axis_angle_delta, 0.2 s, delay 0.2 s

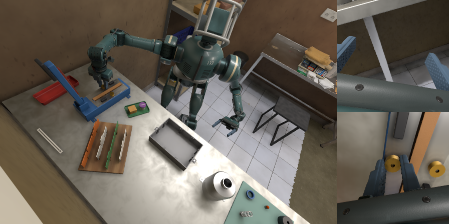R 422 -497 888, 0 0 -100, 6 100 0, 23. L 382 277 744, 76 -65 -7, -61 -67 -42, 110. Base. Camera 975 -131 1585, -59 3 -81, -21 96 19

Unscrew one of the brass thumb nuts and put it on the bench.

right position: 0.0 -0.1 0.3; rotation: 0.00 -0.01 -1.00 22.9; gripper: 3.3
left position: 0.0 0.0 0.0
base: 0.0 0.0 0.0
